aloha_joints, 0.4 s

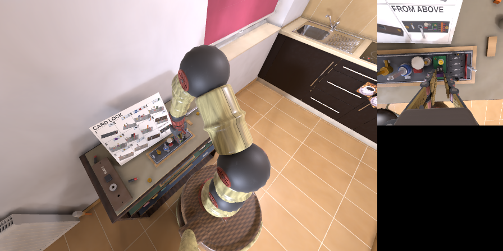R joints 1 7 39 112 0 22 -14, 442 -4 56, -1 0 -100, 22 -98 0, 19. Torso joints 253. Base. Camera 37 158 901, 47 -26 -84, -49 -87 0
[0.013, 0.119, 0.682, 1.956, 0.008, 0.389, -0.238, 0.14, 0.253, 0.000, 0.000, 0.000]

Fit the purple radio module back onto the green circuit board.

[0.023, 0.091, 0.664, 1.969, 0.039, 0.421, -0.254, 0.08, 0.253, 0.000, 0.000, 0.000]
